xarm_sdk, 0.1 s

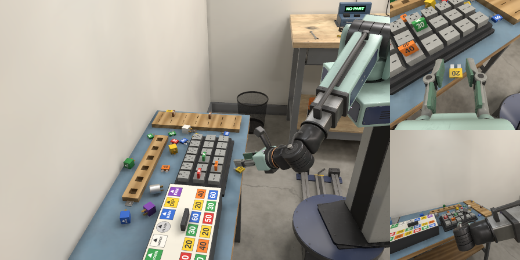R 523 221 875, 59 -64 -50, -74 -68 0, 38. Base. Camera 674 1113 1588, 0 -84 -54, -100 3 -6
arm.set_servo_cartesian([522.9, 221.1, 875.4, 179.9, -60.1, -47.5])
arm.set_gripper_position(337)
base.move(0.0, 0.0, 0.0)

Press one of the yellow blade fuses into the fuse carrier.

arm.set_servo_cartesian([522.7, 220.9, 873.1, 180.0, -60.0, -47.6])
base.move(0.1, 0.2, 0.0)
